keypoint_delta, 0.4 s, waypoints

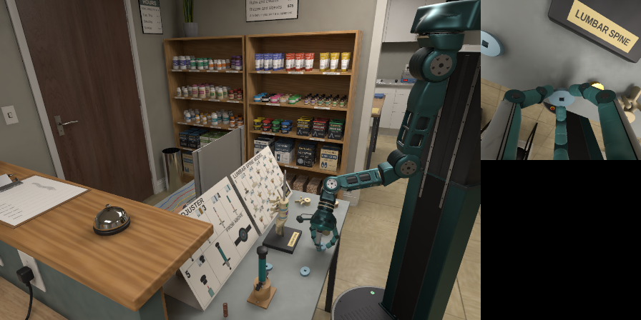R 301 745 928, 0 100 0, 53 0 85, 33, tips 0 -23 152, 21 12 152, -23 13 152. Base. Camera 780, -1 37 93, 100 3 0

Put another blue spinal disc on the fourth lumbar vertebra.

R492404506507500513492500489t500507498i490495496m510494496 B501500501
